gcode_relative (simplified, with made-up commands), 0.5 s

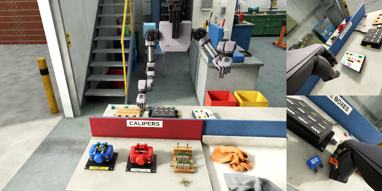R 464 -265 -1, 5 1 -100, 100 0 5, 9, tips 15 29 108, 22 61 109, 5 45 63, -12 42 56, -28 39 51. L 500 330 328, 0 0 -100, -90 44 0, 20, tips 15 -29 124, 22 -64 125, 5 -64 125, -11 -40 67, -27 -38 60. Base. Camera 1950 -102 884, -89 -10 -45, -9 100 -3

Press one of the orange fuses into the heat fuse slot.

T1 G91 G1 X0.1 Y0.0 Z8.7 A0.0 B0.0 C0.0 S11.6
T1 M100 (thumb) -0.9 -7.3 2.0
T1 M100 (index) 1.0 7.2 2.5
T2 G91 G1 X0.0 Y0.0 Z0.0 A0.0 B0.0 C0.0 S19.4
